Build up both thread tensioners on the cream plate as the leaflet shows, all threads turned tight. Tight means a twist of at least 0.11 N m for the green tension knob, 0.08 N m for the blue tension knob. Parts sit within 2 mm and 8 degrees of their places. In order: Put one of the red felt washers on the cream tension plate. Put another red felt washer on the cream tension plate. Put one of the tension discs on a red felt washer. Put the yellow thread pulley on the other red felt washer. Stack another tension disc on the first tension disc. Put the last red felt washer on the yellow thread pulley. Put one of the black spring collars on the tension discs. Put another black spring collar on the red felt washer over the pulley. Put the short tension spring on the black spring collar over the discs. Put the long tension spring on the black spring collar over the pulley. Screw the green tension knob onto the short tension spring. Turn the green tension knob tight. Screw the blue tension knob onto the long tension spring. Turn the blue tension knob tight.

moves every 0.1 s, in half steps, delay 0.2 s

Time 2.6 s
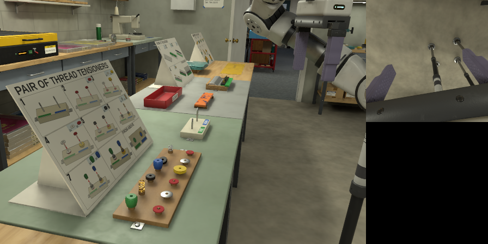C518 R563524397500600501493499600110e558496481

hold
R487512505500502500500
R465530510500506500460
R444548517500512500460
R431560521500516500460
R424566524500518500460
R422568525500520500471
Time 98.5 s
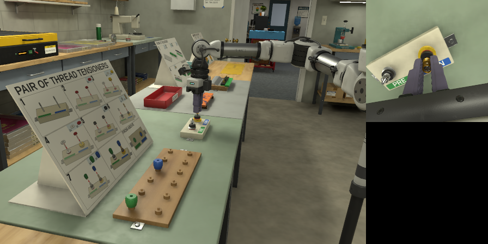C518 R518586533500600500547500588013e608526525

R500510500501500502510
R500506500501500502509
R500500500500500500500
R500500500
hold
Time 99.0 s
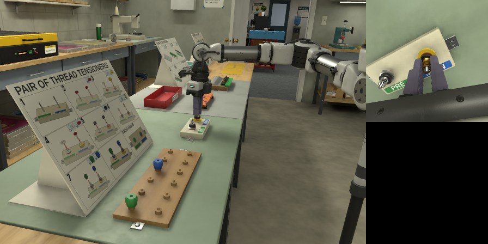C518 R518588533499600501547500588013e608528525

hold
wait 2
R499468498500500500517
R499438490
R490434457
R480450422
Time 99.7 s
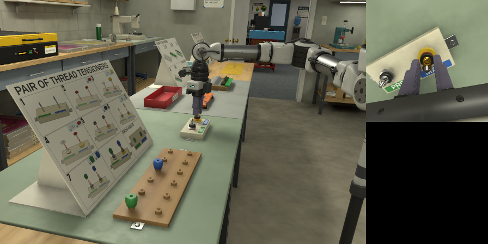C518 R518586533500600500547500588022e608526525

R471472402
R470492394
R470504392
R470508394
R471508391
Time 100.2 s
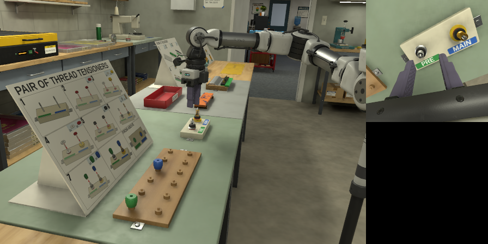C518 R512575513500600501547499588039e602520522

R471508391
R470508392
R470508392497500499500
R470508394
R470508394
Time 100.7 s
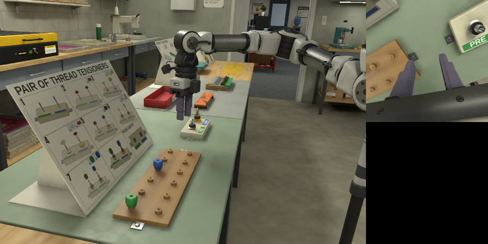C518 R504577484500600501547499588039e588519517

R471506391
R471506391
R470508392
R470508392
R470508392
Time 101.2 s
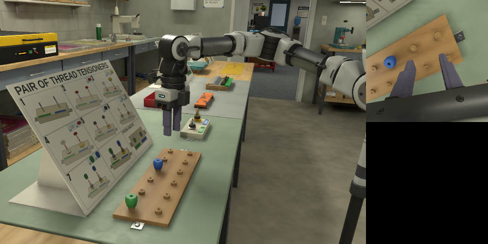C518 R496579454500600501548499588039e570519506

R472506393
R472506393
R470506392
R470508392
R470508394
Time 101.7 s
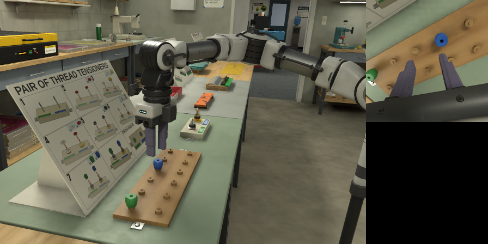C518 R488581425500600501548499588039e552520487

R472510400
R475516409
R483526438
R491530467
R496518489
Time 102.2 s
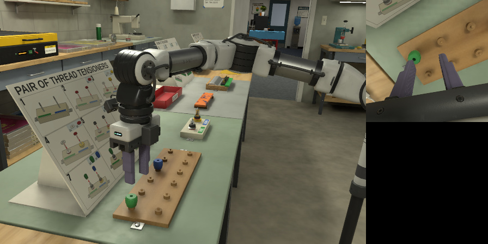C518 R480584397500600501548499588039e540523463

hold
hold
R498516501
R496530501
R496534501
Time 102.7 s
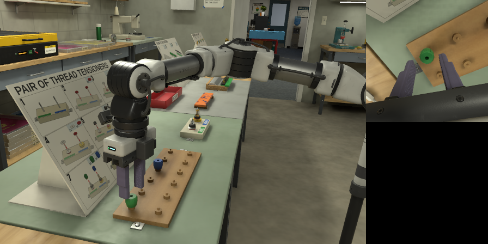C518 R479588393500600501547499588039e539525460

R499528503
R500518500
R500506500
hold
R500498500500500500476
